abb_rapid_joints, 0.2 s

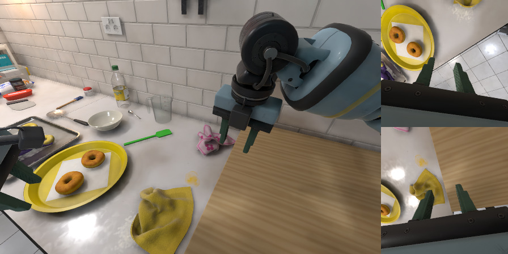R joints 123 36 -68 108 -87 109 110, 484 -157 1064, 14 0 -99, -61 -79 -9, 45. L joints 104 53 -48 129 84 -114 -21, 439 258 1033, 29 2 -96, -96 -3 -29, 39. Torso joints 385. Base. Head -9 34. Camera 209 -13 1306, 82 -12 -57, -15 -99 0
T_ROB_R: MoveAbsJ [123.1,35.7,-68.4,107.6,-86.6,109.3,109.8], vmax, fine, tool0;
T_ROB_R: g_MoveTo 44.8;
T_ROB_L: MoveAbsJ [103.8,53.4,-48.4,128.6,84.4,-113.9,-21.1], vmax, fine, tool0;
T_ROB_L: g_MoveTo 39.2;
Set_torso [385.3];
Set_base [0.0,0.0,0.0];
Set_head [-8.6,34.4];

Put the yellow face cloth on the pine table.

T_ROB_R: MoveAbsJ [124.6,35.3,-66.5,108.0,-86.4,111.0,110.5], vmax, fine, tool0;
T_ROB_L: MoveAbsJ [106.6,53.6,-47.9,129.4,85.5,-114.3,-20.3], vmax, fine, tool0;
Set_torso [360.9];
Set_base [0.0,0.1,0.0];
Set_head [-8.7,34.5];
